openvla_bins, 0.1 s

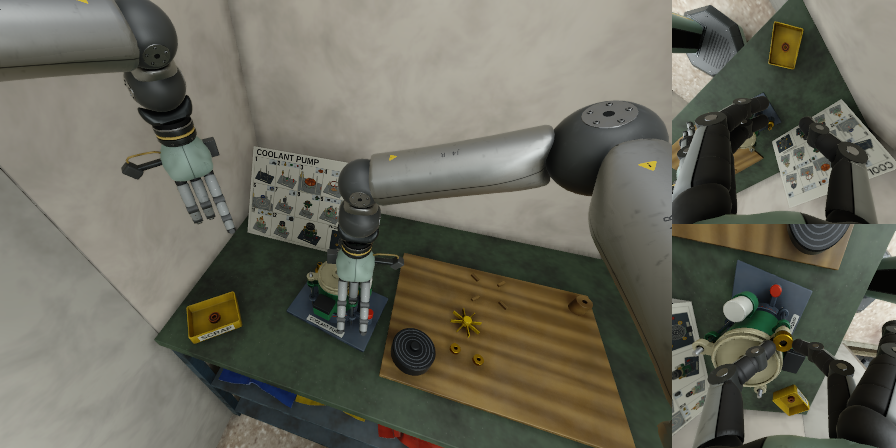R 38 150 686, -1 71 71, -6 71 -70, 18, tips 0 -19 145, 23 102 129, 0 17 147, -23 103 129. L -260 -38 595, 0 71 71, -51 -61 61, 35, tips 0 27 145, 23 -26 146, 0 -26 146, -23 -103 129. Base. Head -1 45. Camera 1620, 0 -70 -71

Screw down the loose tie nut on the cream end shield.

128 128 128 128 156 157 7 128 128 128 128 128 128 128 128 128 128 128 128 128 128 128 128 128 128 71 128 128 128 128 128 128 128 128 128 128 128 128 128 128 128 128 128
